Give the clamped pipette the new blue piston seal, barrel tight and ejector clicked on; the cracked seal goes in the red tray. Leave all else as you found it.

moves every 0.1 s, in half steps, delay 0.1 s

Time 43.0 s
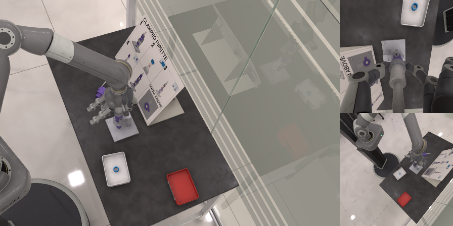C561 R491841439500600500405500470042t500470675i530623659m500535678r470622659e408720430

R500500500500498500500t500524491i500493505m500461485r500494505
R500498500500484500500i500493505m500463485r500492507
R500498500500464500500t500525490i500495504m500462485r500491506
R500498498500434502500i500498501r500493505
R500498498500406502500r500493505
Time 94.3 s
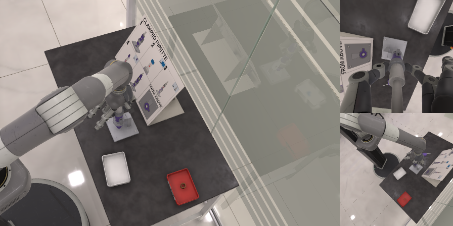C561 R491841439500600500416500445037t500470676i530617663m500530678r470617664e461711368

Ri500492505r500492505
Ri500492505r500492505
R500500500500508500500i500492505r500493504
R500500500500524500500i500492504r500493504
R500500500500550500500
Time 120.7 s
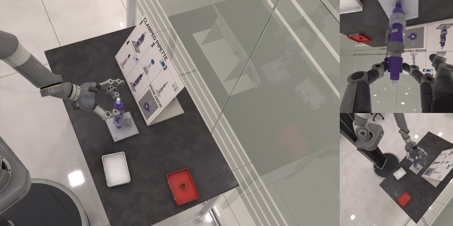C561 R489831440586551504494501600033t500468675i530593677m500524678r470593677e395705420

Rt500512497i500501500m500480493r500501500
R502504500500500500500t500515496m500477491
R502502500t500518495m500473489
R502500500t500520494m500470487
R502498500t500523493m500466485
R502496500t500525491m500463482
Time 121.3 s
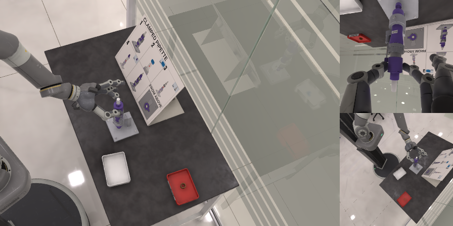C561 R489832440586551504494501600032t500468675i530595676m500523678r470595677e395706420

Rt500523492m500466484
Rt500524492m500465484
Rt500525491m500463482
hold
Rt500519494m500472488
Rt500506498m500490497
Rt500499500m500501500
Rt500498500m500502500
Rt500497500m500503500
Rt500496500m500504500
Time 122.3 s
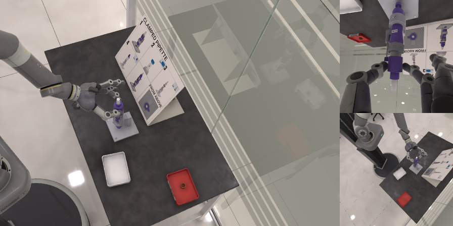C561 R489831440586551504494501600036t500466675i530594676m500525678r470595677e395706420

Rt500487500i500515492m500516500r500515492
Rt500485500i500520489m500519500r500519489
Rt500489500i500523485r500519489
Rt500495500i500516489r500516489
Ri500511491r500512490
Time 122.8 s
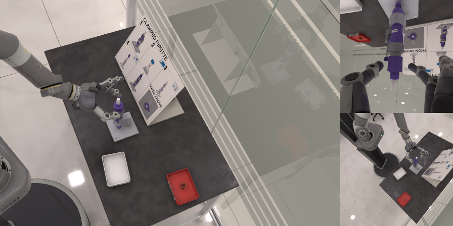C561 R489831440586551504494501600068t500452675i530615665m500544678r470614666e395705420

Ri500507495r500508493
R498500500t500496500m500505500
R490494498t500488500i500504497m500513500r500503497e486496496
R478486499t500486500i500502498m500515500
R460470498
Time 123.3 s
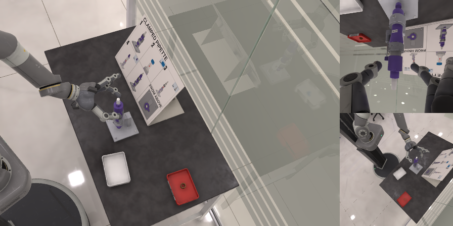C561 R488831440586551505494501600083t500447675i530625657m500552678r470624658e394705419

R450452496t500493500
R454438497i500503497
R464434498
R478450499i500504496
R488468498
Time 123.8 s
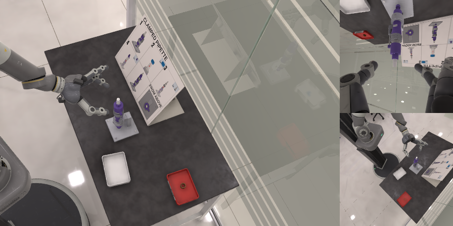C561 R476816440586551505494501600100t500438676i530622659m500560678r470624657e387694405

R496486499
hold
Ri500504496
hold
hold
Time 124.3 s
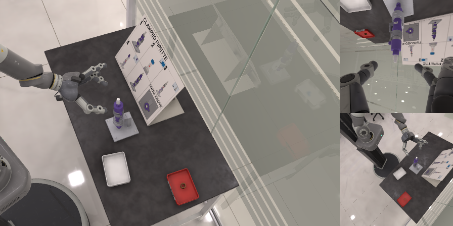C561 R475813440586551504494501600100t500438676i530622660m500560678r470624657e387691400

hold
hold
hold
hold
hold
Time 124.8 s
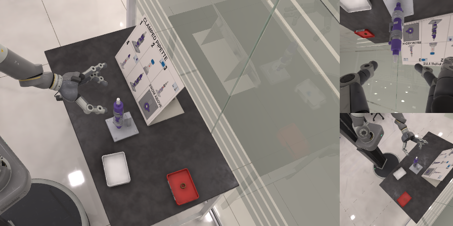C561 R475813440586551504494501600100t500438676i530622659m500560678r470624657e387691400

hold
hold
hold
hold
hold
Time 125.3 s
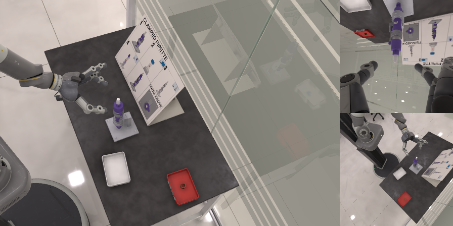C561 R475813440586551504494501600100t500438676i530622659m500560678r470624657e387691400

done
